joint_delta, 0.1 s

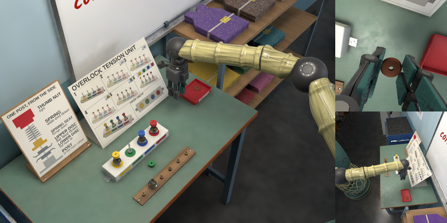R joints 112 18 56 60 -58 -79 16, 967 -132 147, 0 0 -100, 27 -96 0, 29. Torso joints 587. Camera 32 509 1291, 56 -36 -75, -55 -84 -1

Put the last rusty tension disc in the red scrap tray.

R487519497465492492454497 T501
